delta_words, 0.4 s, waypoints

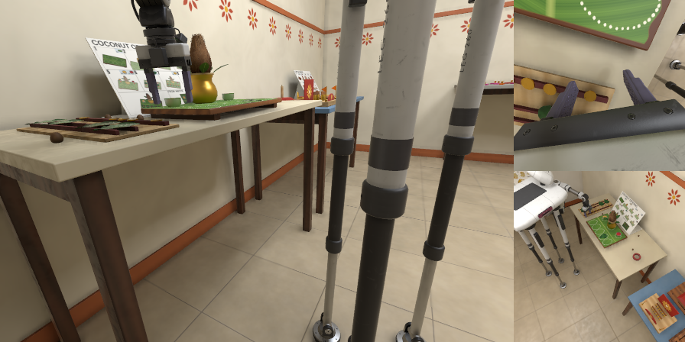R -214 19 645, 1 99 11, 100 0 -6, 74. Base. Camera 866, -2 33 94, 100 5 0

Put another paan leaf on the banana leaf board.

R left 71 down 14 near 120 tipaway 2 cw 24 B500500500
